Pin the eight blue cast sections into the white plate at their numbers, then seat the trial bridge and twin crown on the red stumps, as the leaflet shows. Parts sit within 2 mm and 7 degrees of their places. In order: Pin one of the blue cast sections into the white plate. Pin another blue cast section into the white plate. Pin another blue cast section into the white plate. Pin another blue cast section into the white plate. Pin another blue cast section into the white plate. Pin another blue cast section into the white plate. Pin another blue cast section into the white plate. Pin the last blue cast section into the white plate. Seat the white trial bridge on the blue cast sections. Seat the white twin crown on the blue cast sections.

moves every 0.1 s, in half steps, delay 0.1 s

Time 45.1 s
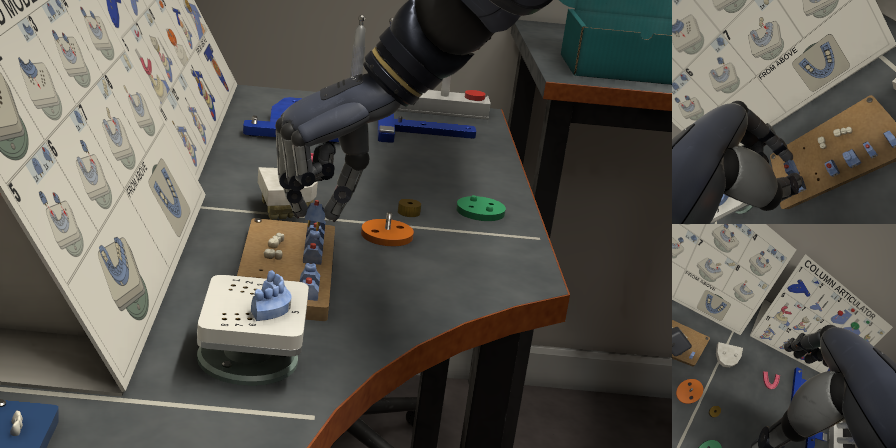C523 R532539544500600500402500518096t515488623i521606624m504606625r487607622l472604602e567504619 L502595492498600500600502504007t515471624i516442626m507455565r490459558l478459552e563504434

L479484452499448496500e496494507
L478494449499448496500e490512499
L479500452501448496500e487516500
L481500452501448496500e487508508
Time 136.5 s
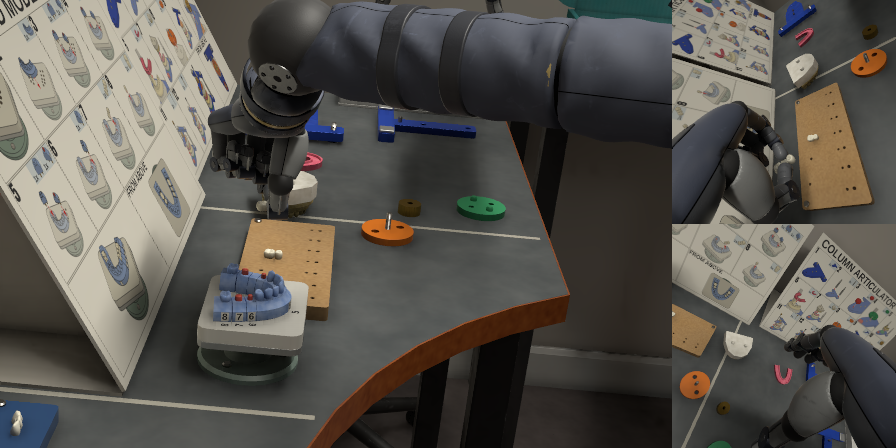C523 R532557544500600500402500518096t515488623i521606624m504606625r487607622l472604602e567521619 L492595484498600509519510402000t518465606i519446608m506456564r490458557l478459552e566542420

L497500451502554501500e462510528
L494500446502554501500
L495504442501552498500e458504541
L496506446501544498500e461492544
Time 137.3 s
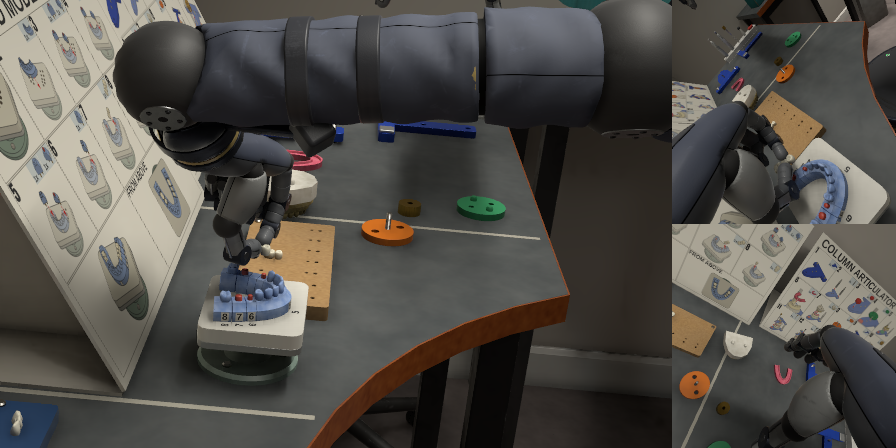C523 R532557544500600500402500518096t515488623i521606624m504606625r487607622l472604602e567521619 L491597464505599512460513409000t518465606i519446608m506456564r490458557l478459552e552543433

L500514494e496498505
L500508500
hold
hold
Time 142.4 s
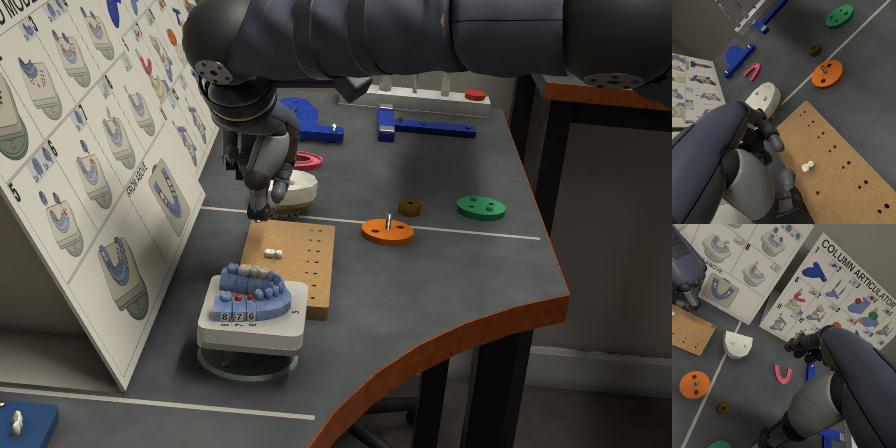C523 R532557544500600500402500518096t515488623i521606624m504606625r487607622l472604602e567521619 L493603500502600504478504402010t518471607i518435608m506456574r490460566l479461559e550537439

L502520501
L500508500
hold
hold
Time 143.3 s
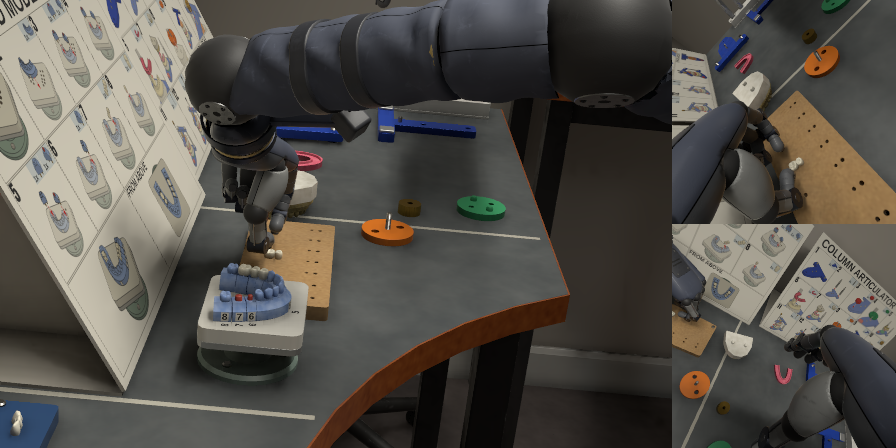C523 R532557544500600500402500518096t515488623i521606624m504606625r487607622l472604602e567521619 L493611501501600504479504402010t518471607i518435608m506456574r490460566l479461559e548540439

L500516500e496500505
L500510500e498496506
L500504500e499496504
hold
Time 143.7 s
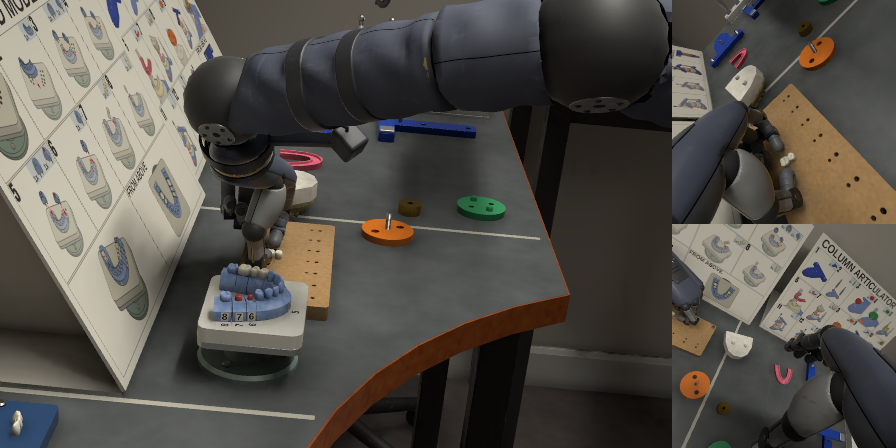C523 R532557544500600500402500518096t515488623i521606624m504606625r487607622l472604602e567521619 L493614501501600504479504402010t518471606i518435608m506456574r490460566l479461559e548541440

Lt500501500
hold
Lt500497500i500504500
Lt500496501i500505500
Li500505500
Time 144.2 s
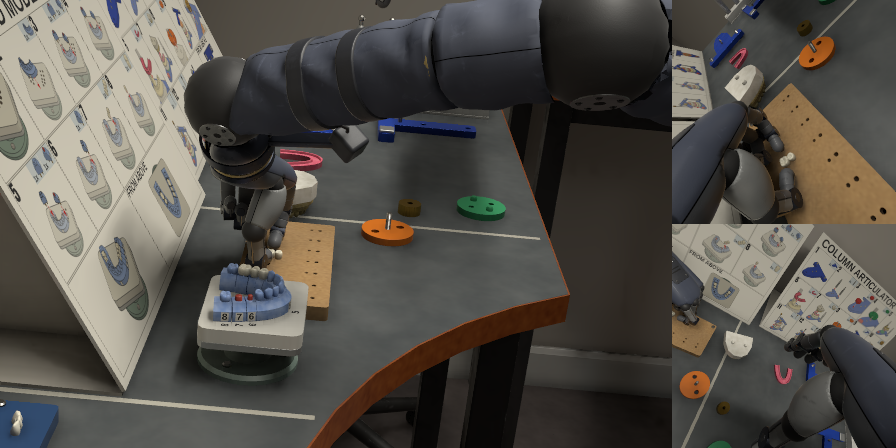C523 R532557544500600500402500518096t515488623i521606624m504606625r487607622l472604602e567521619 L493615501501600504479504402010t518471606i518435608m507456574r490460566l479461559e548541440

Lt500497500i501505500
Li500499500
Lt500498500
Lt500498500
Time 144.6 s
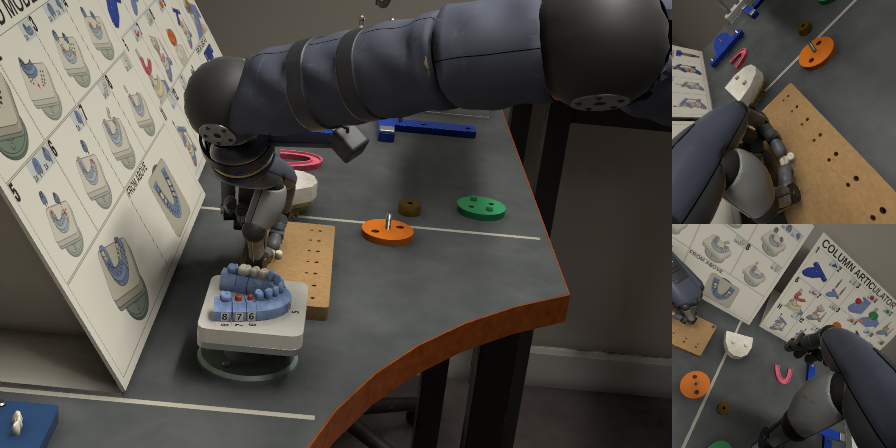C523 R532557544500600500402500518096t515488623i521606624m504606625r487607622l472604602e567521619 L493615501501600504479504402002t518466606i519441608m507456574r490460566l479461559e548541440

Lt500497500
hold
Lt500497500
Lt500498501
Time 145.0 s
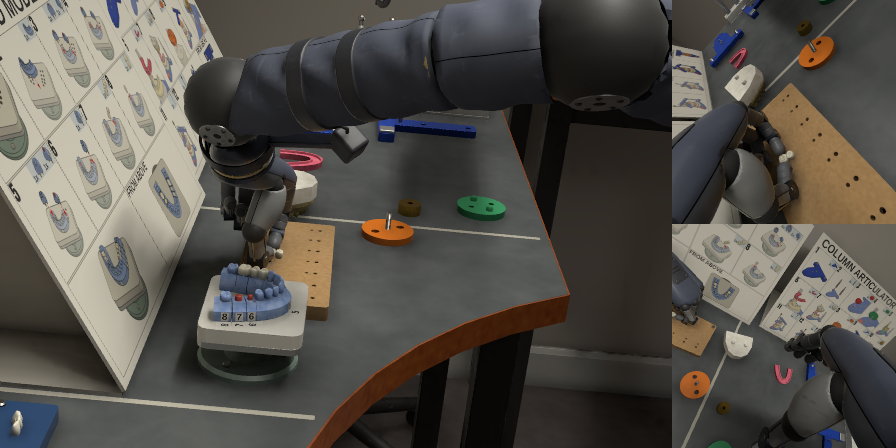C523 R532557544500600500402500518096t515488623i521606624m504606625r487607622l472604602e567521619 L493615501501600504479504402001t518463606i518439607m507456574r490460566l479461559e548541440

hold
Lt500502500
Lt500502499i500502499m500500499
Lt500500499i500504499m500500497r500500497l501500498
hold
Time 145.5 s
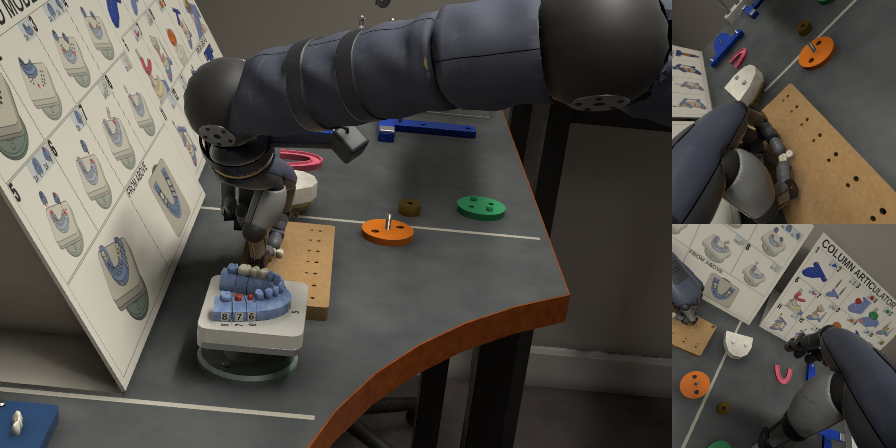C523 R532557544500600500402500518096t515488623i521606624m504606625r487607622l472604602e567521619 L493615501501600504479504402000t518463605i518439607m507456574r490460566l479461559e548541440

Lm500500497r500500497l501500497
Lt500498499i500502499m500500497r500500497l501500497
Lm500500497
Lm500500497r500500497l500500498
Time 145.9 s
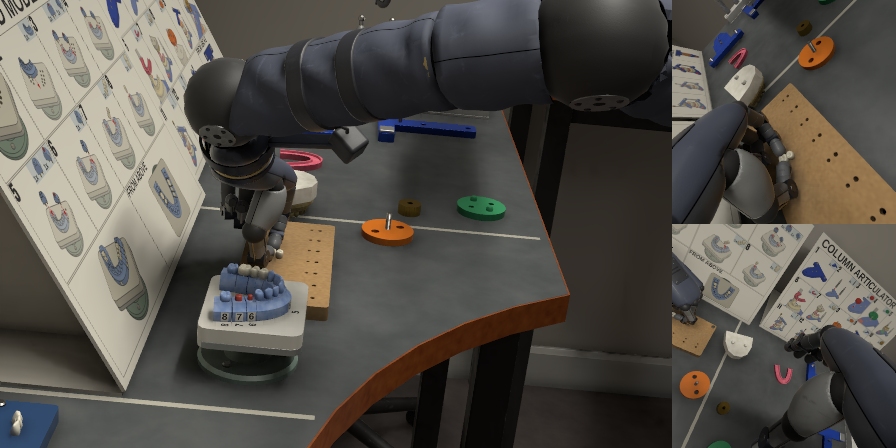C523 R532557544500600500402500518096t515488623i521606624m504606625r487607622l472604602e567521619 L493615501501600504479504402000t517463605i518441607m507456569r490460562l479461556e548541440

L500498500m500500497r500499497l500499498
L500494500m500500497
L500486500
L500480500m500499498r500499499l500499499
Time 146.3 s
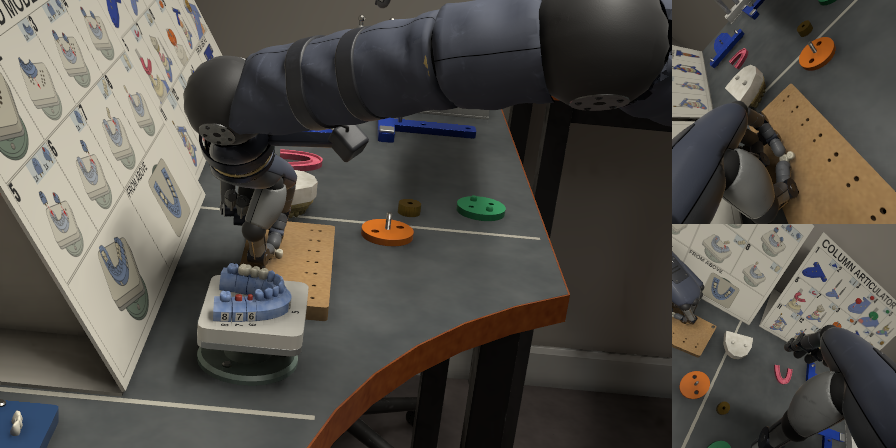C523 R532557544500600500402500518096t515488623i521606624m504606625r487607622l472604602e567521619 L493614501501600504479504402000t517462605i518441607m507456566r490459559l479460553e548540440

L502470501
L502462501r500499499l500499499
L500458500r499499499
L500464500
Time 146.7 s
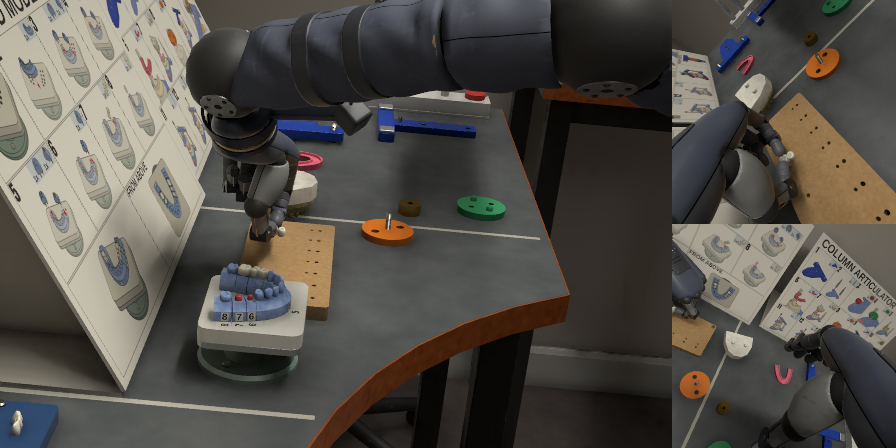C523 R532557544500600500402500518096t515488623i521606624m504606625r487607622l472604602e567521619 L493607501501600504479504402000t517462605i518441607m507455564r490459558l479459552e549538440

L500478500
hold
hold
hold
L499474491500496500500t501498500
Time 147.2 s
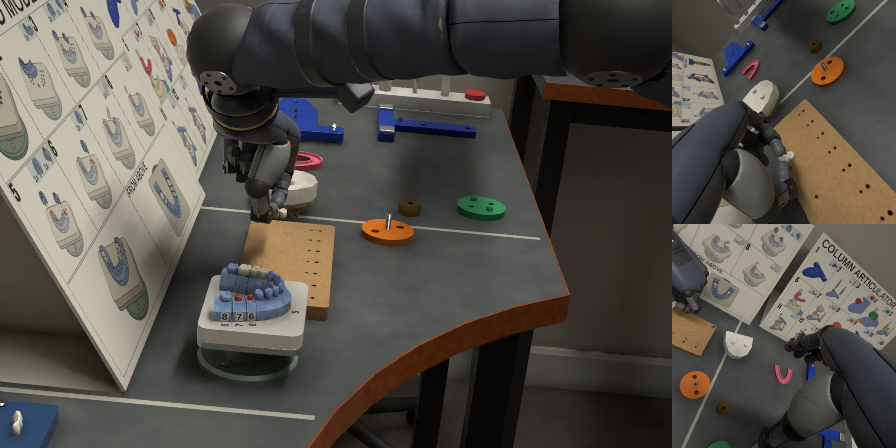C523 R532557544500600500402500518096t515488623i521606624m504606625r487607622l472604602e567521619 L493604501501600504479504402000t517462605i518441607m507455564r490458557l478459552e550536440

L498450479500490500500
L496454446500484500500e530496463
L494476419498478499500t500498499i500502500e534510452
L489492400498474499500
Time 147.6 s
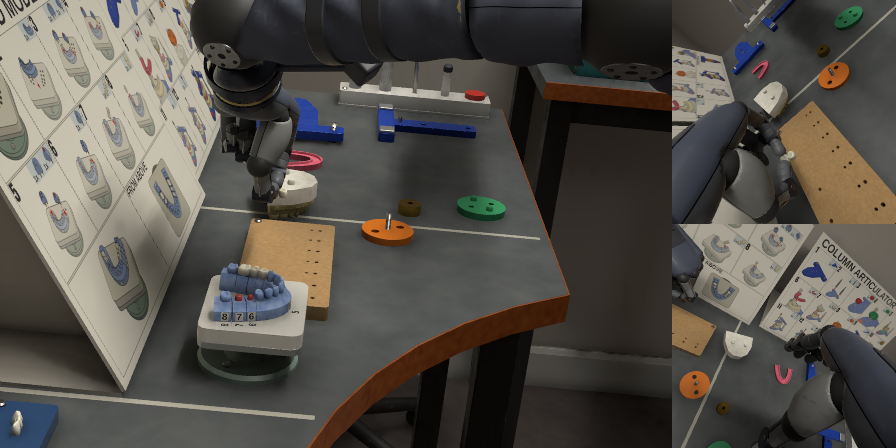C523 R532557544500600500402500518096t515488623i521606624m504606625r487607622l472604602e567521619 L492596495500600504485504401000t518462606i518441607m507455564r490458557l478459552e553534436

L490498398498474499500
L492500399496474499500t500497499i500503499
L491498401496474501500
L491500403496476501500
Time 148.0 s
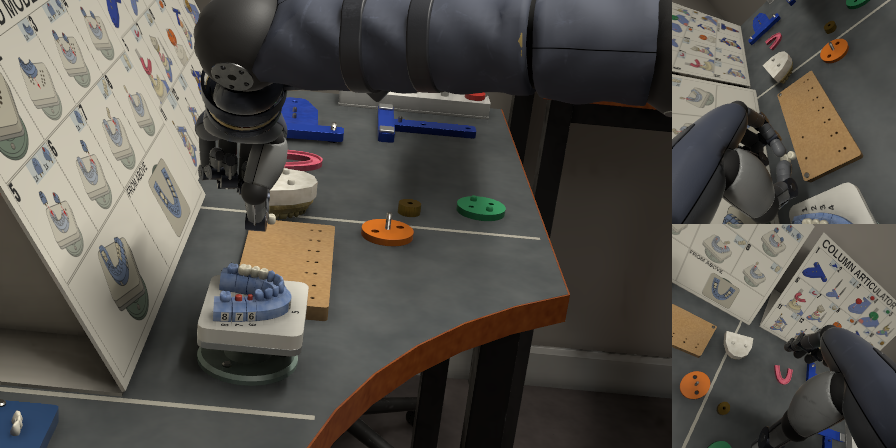C523 R532557544500600500402500518096t515488623i521606624m504606625r487607622l472604602e567521619 L490595474500600503505503400000t518462606i518442607m507455564r490458557l478459552e562537426

L491502409498478499500
L492504424498484499500
L494508446498490499500
L497512468
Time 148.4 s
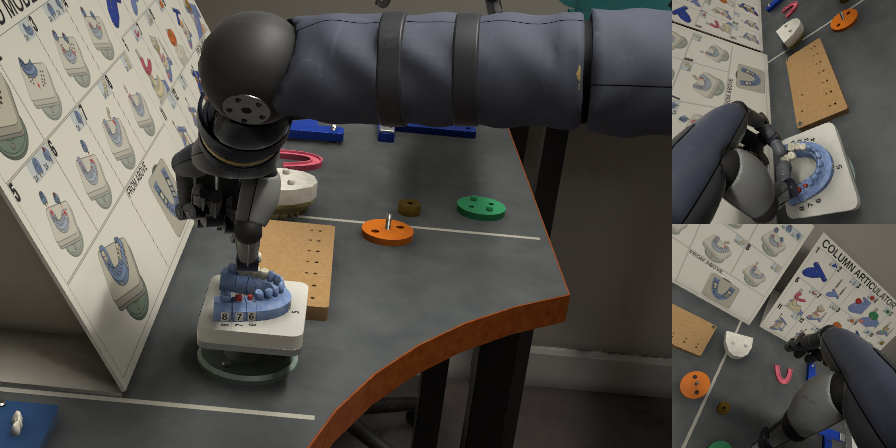C523 R532557544500600500402500518096t515488623i521606624m504606625r487607622l472604602e567521619 L488596455500600501520501402000t518462606i518442607m507455564r490458557l478459552e567540420

L499516483
L499516491
L499512496
L500506500
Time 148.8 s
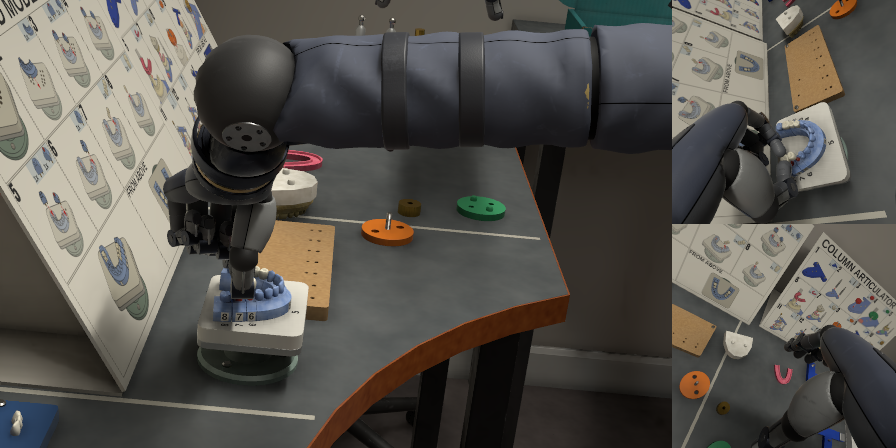C523 R532557544500600500402500518096t515488623i521606624m504606625r487607622l472604602e567521619 L488599450500600501522501402000t518462606i518442607m507455564r490458557l478459552e567542420

hold
hold
hold
hold
L499500502497498501500
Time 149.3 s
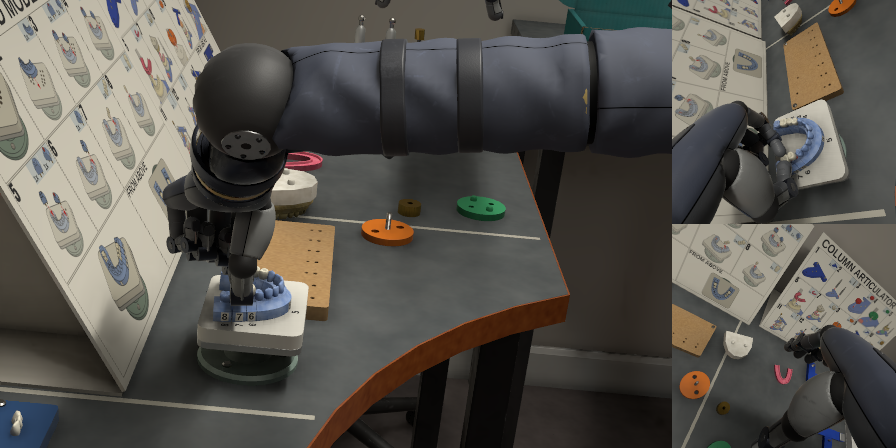C523 R532557544500600500402500518096t515488623i521606624m504606625r487607622l472604602e567521619 L488600450500600501522501402000t518462606i518442607m507455564r490458557l478459552e567542419

L499502502
L500502500498498499500
hold
L501502498
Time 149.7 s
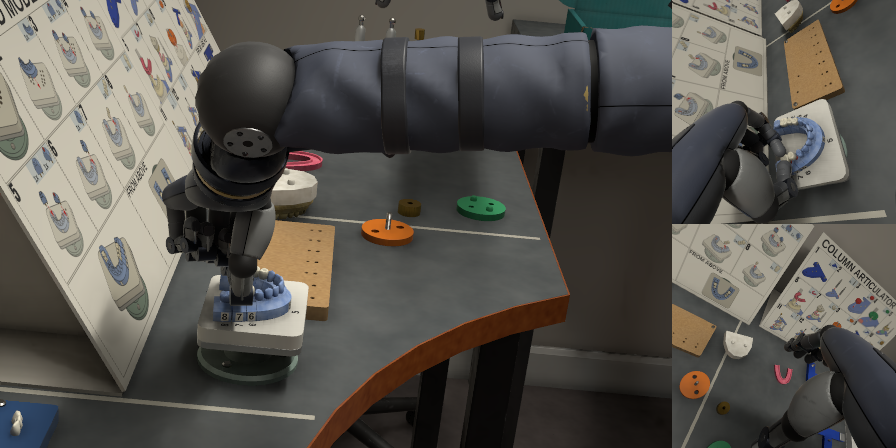C523 R532557544500600500402500518096t515488623i521606624m504606625r487607622l472604602e567521619 L488600450500600499523499403000t518462606i518442607m507455564r490458557l478459552e567542419

hold
L502502501
hold
L501500503
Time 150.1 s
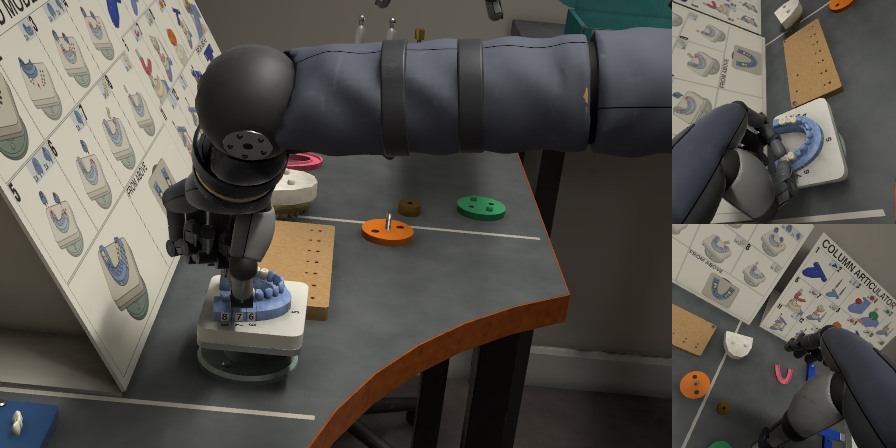C523 R532557544500600500402500518096t515488623i521606624m504606625r487607622l472604602e567521619 L488600450500600499523499403000t518462606i518442607m507455564r490458557l478459552e567542419

hold
L499500502
L500502500
L500504500
